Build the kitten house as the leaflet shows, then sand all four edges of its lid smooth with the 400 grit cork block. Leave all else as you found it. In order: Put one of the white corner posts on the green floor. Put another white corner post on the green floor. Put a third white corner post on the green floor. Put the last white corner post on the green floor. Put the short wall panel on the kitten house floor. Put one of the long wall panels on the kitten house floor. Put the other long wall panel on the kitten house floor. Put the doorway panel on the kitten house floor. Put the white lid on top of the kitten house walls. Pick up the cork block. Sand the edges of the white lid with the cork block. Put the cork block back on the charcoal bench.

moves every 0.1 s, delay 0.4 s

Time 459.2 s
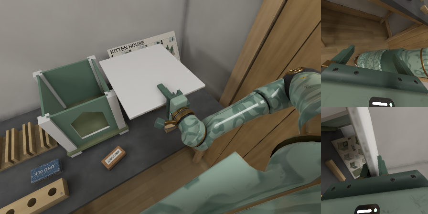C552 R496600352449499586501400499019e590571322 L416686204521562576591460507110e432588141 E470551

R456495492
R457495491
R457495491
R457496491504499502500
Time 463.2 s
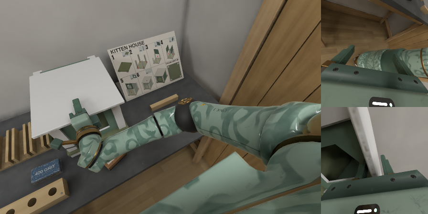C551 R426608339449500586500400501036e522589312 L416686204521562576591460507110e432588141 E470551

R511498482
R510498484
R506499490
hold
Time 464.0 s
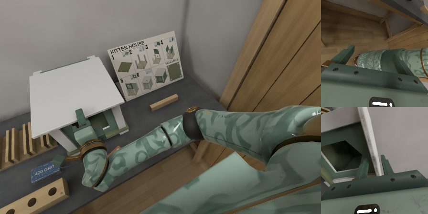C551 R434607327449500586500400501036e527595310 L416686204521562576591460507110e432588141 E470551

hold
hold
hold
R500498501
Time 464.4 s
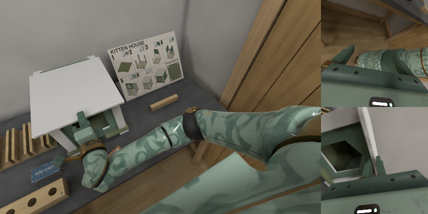C551 R433607327449501586500400501012e527595310 L416686204521562576591460507110e432588141 E470551

R499495503
R497495507
R494495512
R493496513
R493497514
R493498513501500501500
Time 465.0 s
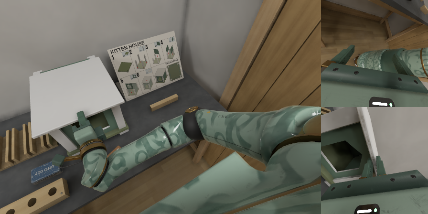C551 R433607327448501586500400502012e527595310 L416686204521562576591460507110e432588141 E470551

R494498512
R494496512
R494497512
R496499508
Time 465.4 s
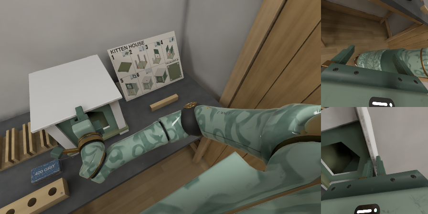C551 R431606332448502585500400502012e526592312 L416686204521562576591460507110e432588141 E470551

R499502503503500501500
R500503500503500502500
R500503500503500501500
R500504500503500501500
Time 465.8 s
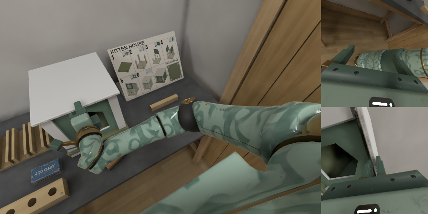C551 R427606337448502585500400502012e524589313 L416686204521562576591460507110e432588141 E470551

R500504500
R500501500502500501500
hold
R501499500
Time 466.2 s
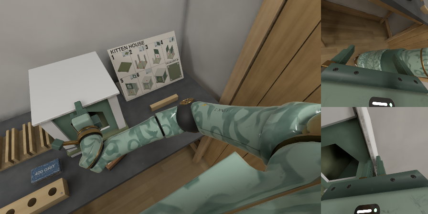C551 R427608338448499585501400500012e523590312 L416686204521562576591460507110e432588141 E470551

hold
hold
R500500500500500500528
hold
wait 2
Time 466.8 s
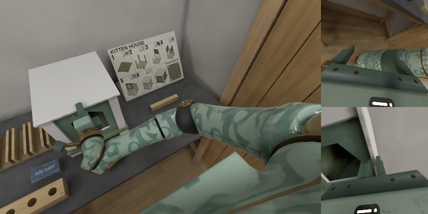C551 R427609338448498585502400498012e523590312 L416686204521562576591460507110e432588141 E470551

hold
hold
R501500498
R506500491e502501500
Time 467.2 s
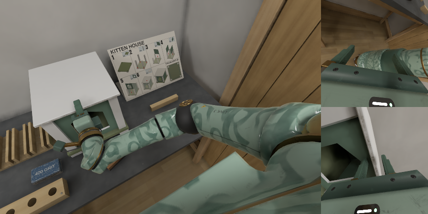C551 R427609338448498585502400499040e522590312 L416686204521562576591460507110e432588141 E470551

R511500484
R513500479
R513500476
R512499479
R509500485
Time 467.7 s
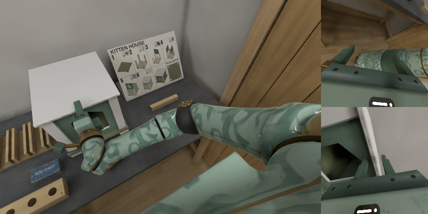C551 R428609336448498585502400499040e523591312 L416686204521562576591460507110e432588141 E470551

R505500492
hold
hold
hold
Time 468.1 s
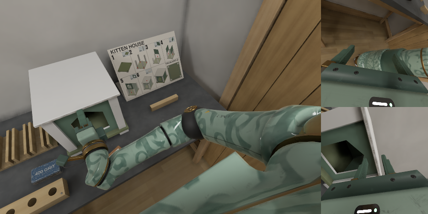C551 R433609327448498585502400499040e527595310 L416686204521562576591460507110e432588141 E470551

hold
R500500500
R499501500
hold
R500500500
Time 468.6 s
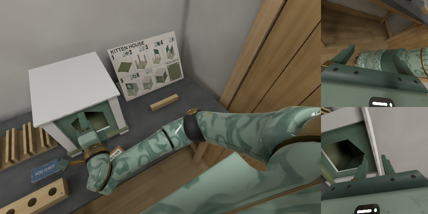C551 R435609325448498585502400498040e528596309 L416686204521562576591460507110e432588141 E470551

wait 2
R500498500 L500498500
R500492500e503497496 L500492500e500493499
R500483500e505491492 L500484500e500485499
R501477500e505485492 L500478500e500479498
R501473500501500500500e505484493 L501474500e499475496
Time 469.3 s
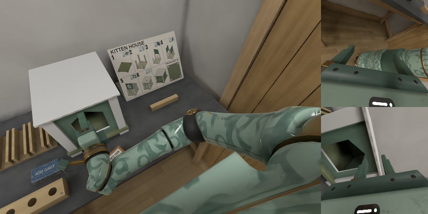C551 R434610325448498585502400499040e527596309 L416686204521562576591460507110e432588141 E470551

R501475500e504484494 L500474500e499476496
R500478500e503483495 L500478500e500479498
R500482500e502483495 L500481500e500482500
R500481499e502483494 L500481500e500481500
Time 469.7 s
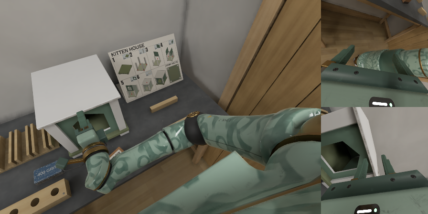C551 R434609326448498585502400498040e529598307 L416685205521562576591460507110e431588141 E470551

R500480499e502483494 L501480500e500480500
R500480500e503484493 L501480500e500480500
R500484500e503485492 L500483500e500483502
R501491500e503490492 L500490500e501490504
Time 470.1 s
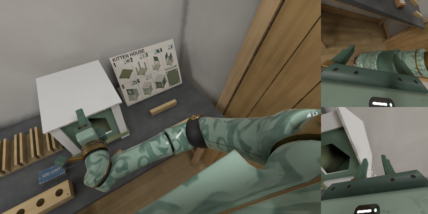C551 R434608327448497585502400498040e530599306 L415684206521562576591460507110e431587141 E470551

Re502498495 Le501497502
hold
hold
hold
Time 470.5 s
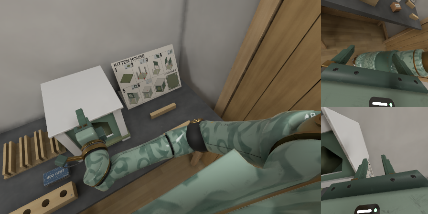C551 R433609328448497585502400498040e530601303 L415685206521562576591460507110e430588142 E470551

hold
R500499500500500501500
R501498500500498503500
R503497499500494506500
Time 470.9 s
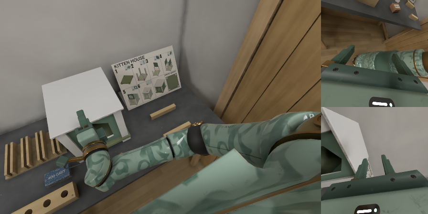C551 R433610328448497585502400498040e531602302 L415686207521562576591460507110e430589143 E470551

R506497498499489509500
R510498496498485511500e524489524
R514500494496481513500e529483529
R520504491492477513500e536479530 L500500500
R529509488487475511500e543475530
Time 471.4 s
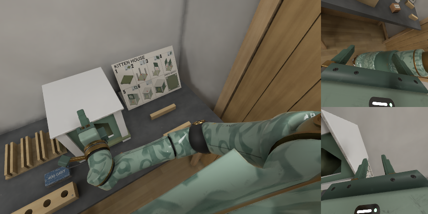C551 R434609328445495583506400498040e533602304 L415686207521562576591460507110e431588143 E470551

R539514485482474508500e549470529
R548518482476475504500e552466525
R556520480471477500500e555462519
R562519477467481497500e556460512
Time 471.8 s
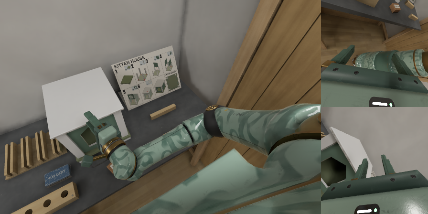C551 R440610325425488565523403509040e545596315 L415686207521562576591460507110e430589143 E470551

R565516475464486495500e554460505
R565511473462491493500e551460498
R560506471462496493500e549464491
R552501471465499493500e543469486
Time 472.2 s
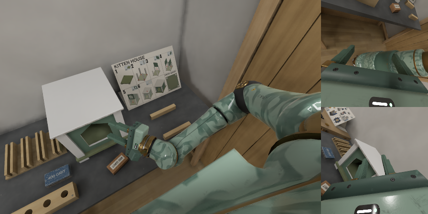C551 R463618316406504533516418555040e574577327 L415686206521562576591460507110e430589143 E470551

R544498472468501494500e537474483
R534495475473502496500e529479484
R524494479479503497500e521484487
R515495485485502498500
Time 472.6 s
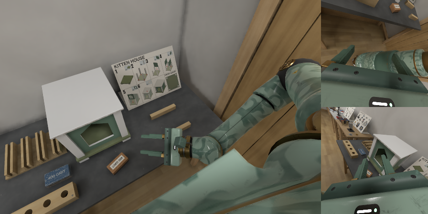C551 R487623307404524515502454589040e590565326 L414686206521562576591460507110e430589143 E470551

R508497492491501499500
hold
hold
hold
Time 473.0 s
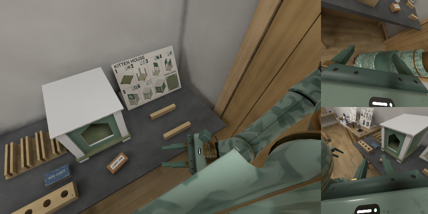C551 R504621295407537505503495600040e605555318 L414686207521562576591460507110e430589143 E470551

B501499503
B503497511
B505494521
B508491531
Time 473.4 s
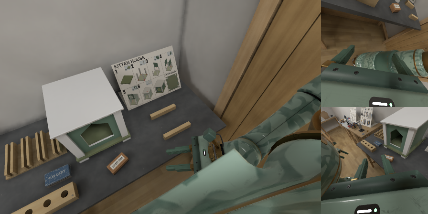C551 R505621294407537503504500600040e606554317 L415686207521562576591460507110e430589143 E470551

B511488541
B513486550
B516484558
B518482565
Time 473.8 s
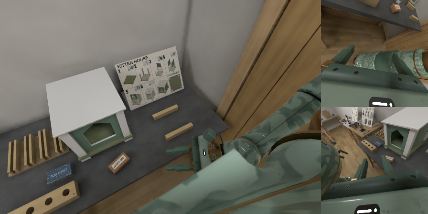C551 R506621294407537503504500600040e606554318 L415686207521562576591460507110e430589143 E470551

B519480571
B520479575
B521479578
B522478580
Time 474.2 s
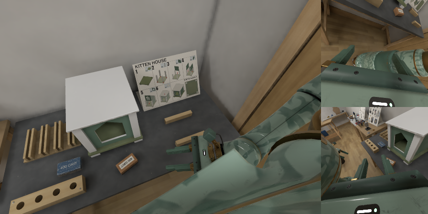C551 R505621294407537503503500600040e604554322 L414686207521562576591460507110e433589143 E470551

B522478579
B522479577
B521480575
B519481571
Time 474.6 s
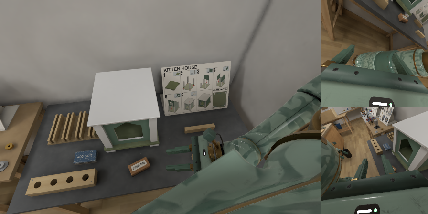C551 R505621294407537503503500600040e606554318 L414686207521562576591460507110e430589143 E470551

B517482565
B515484557
B513486549
B511488540
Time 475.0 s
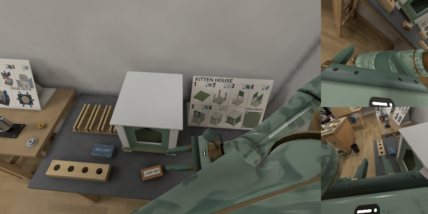C552 R505621294407537503503500600040e604554321 L414686206521562576591460507110e433589142 E470551

B508491530
B505495520
B503498509
hold
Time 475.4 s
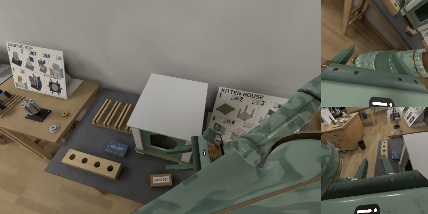C552 R505621294407537503503500600040e606554317 L414686206521562576591460507110e430589143 E470551

hold
hold
R500514500500500500535e494511502
R498529500e489521504
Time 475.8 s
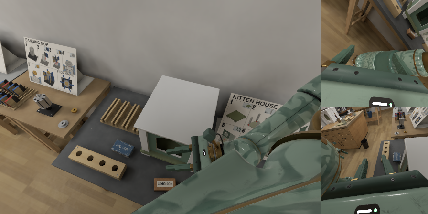C551 R505621294407537503503500600040e606554317 L415686207521562576591460507110e430589143 E470551

R497540501500499500500e486529502
R498546501e486533498
R498550500e484535497
R498550501
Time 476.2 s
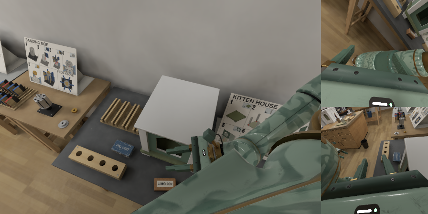C551 R505623294407537503504500600057e605556318 L414686207521562576591460507110e430589143 E470551

R498550501500499500500
R498550501
R498550501
R498550501501500499500
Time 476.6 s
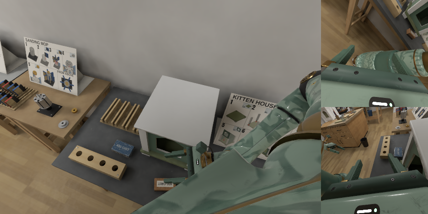C551 R504643294407537502502500600075e598570318 L415686207521562576591460507110e430589143 E470551

R497549501
R498546501
R499537501500500499500
R499526501
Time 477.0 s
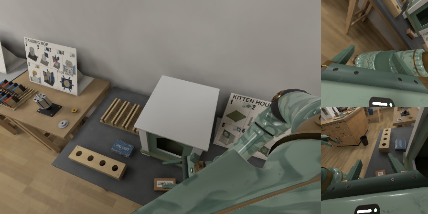C551 R502667295407536501501500600075e584588314 L415686206521562576591460507110e430589143 E470551

R499514501501500499500
hold
hold
hold
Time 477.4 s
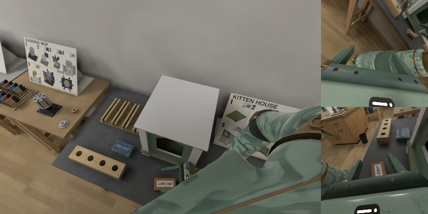C551 R501684295407536500501500600075e576597309 L415686207521562576591460507110e430589143 E470551

hold
hold
hold
R499511500
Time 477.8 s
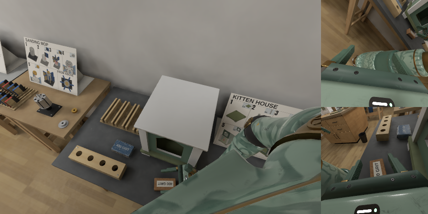C551 R501687295407536501501499600075e574600307 L415686207521562576591460507110e430589143 E470551

R498521500
R498524499
R499522500
R500518500
R500513500
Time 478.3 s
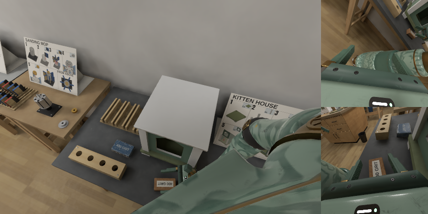C551 R500692296407536501500499600075e571603304 L415686207521562576591460507110e430589143 E470551

R500507500
hold
hold
R501500500500500500460
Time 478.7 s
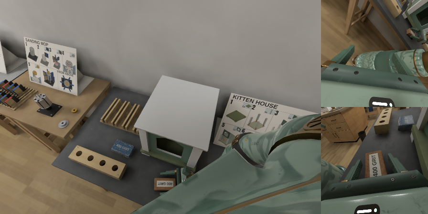C551 R500699296407536500500500600075e565608297 L415686207521562576591460507110e430589143 E470551

R500500500500500500460
R500500499500500500460
R500500500500500500460
R500500500500500500490
R500500500500500500490
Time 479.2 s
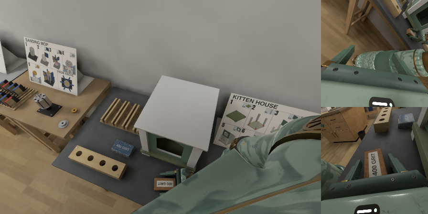C551 R500701296407536501501500600075e564609295 L415686207521562576591460507110e430589143 E470551

R500500500500500500490
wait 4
R500485500
R500470500499501500500e524477533
R500459502497506503500
R500453503496511506500
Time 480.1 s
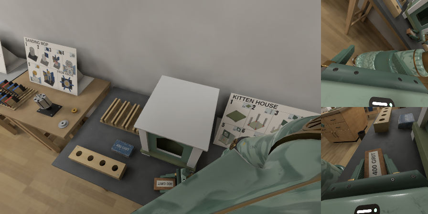C551 R500701296407536501501499600051e564609295 L415686207521562576591460507110e430589143 E470551

R499450504496514508500
R499452504495515508500
R499453504495515509500
R500454504495516509500
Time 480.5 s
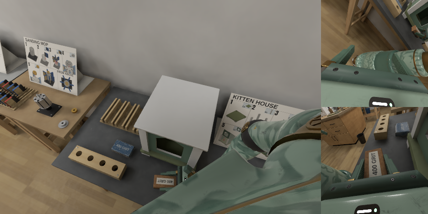C552 R500687296406535506507502600051e572602304 L415686206521562576591460507110e430589142 E470551

R501454504495516508500e520489496
R501453504495516508500e518490496
R500454504495516509500e516493494
R501454504495516509500
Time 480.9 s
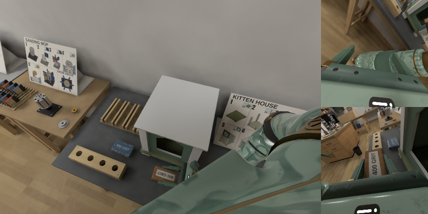C551 R500667297406526524528512595051e586594307 L415686207521562576591460507110e430589143 E470551

R501454504495516508500
R502456504495516508500
R504459504495516508500
R508464505495516508500
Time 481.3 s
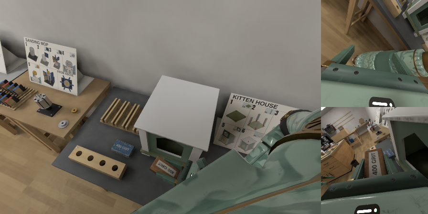C551 R500647299412518544547524585051e594590305 L415686207521562576591460507110e430589143 E470551

R514472506495516508500
R519482506496516508500
R523491507496516508500
R527496507495516508500e507501487
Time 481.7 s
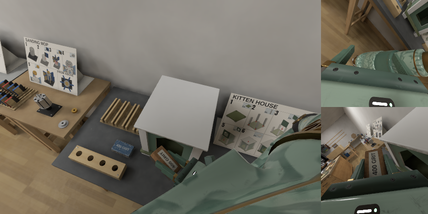C551 R503627301424513564563538567051e601589299 L415686207521562576591460507110e430589143 E470551

R530499508495516508500
R530500508495516508500
R530500507495516507500
R530500507494516507500
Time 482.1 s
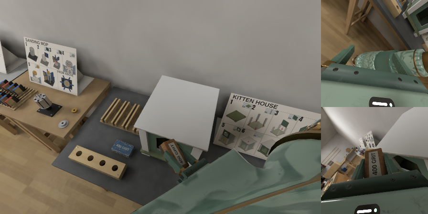C551 R511622303437510577571549551051e603589295 L415686207521562576591460507110e430589143 E470551

R530500507495517508500
R530501506495517508500
R530501506495516507500
R531501506495516507500
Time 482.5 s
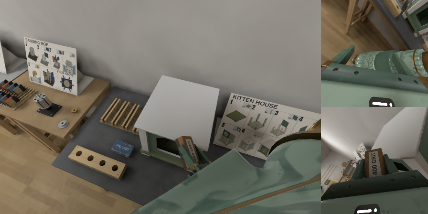C551 R524622307455511589574561529051e608588289 L415686207521562576591460507110e430589143 E470551

R531501506495516507500
R530501505494516507500e507494491
R527503505494516508500
R523505504495516508500
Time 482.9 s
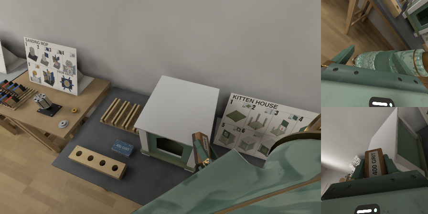C551 R537622310476515596570571507051e612586283 L415686207521562576591460507110e430589143 E470551

R513508502495515506500
R503511501496512505500
R494512503498507503500
R490510504
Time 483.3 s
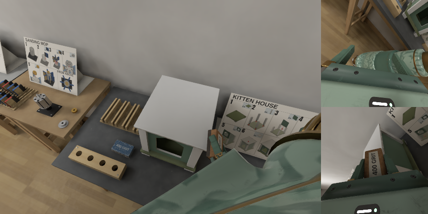C551 R549623313496522597561578485051e615583279 L415686207521562576591460507110e430589143 E470551

R493506503
hold
hold
hold
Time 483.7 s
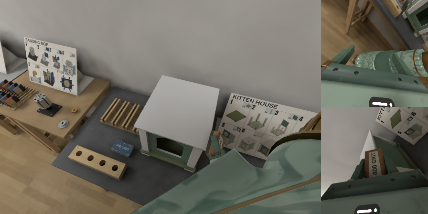C551 R549628314509526596553580473051e612589273 L415686207521562576591460507110e430589143 E470551

hold
hold
hold
R498501500
R495503500500500501500
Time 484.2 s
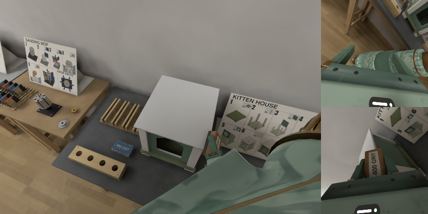C551 R548629314508527596553580473051e612590273 L415686207521562576591460507110e430589143 E470551

R494504500500499501500
R496504500
R500504506
R504502516
R509501530
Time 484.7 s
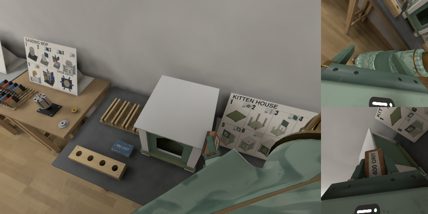C551 R547630314508526596552581473051e611591273 L414686207521562576591460507110e430589143 E470551

R514501543
R517501550
R518500551
R517500550
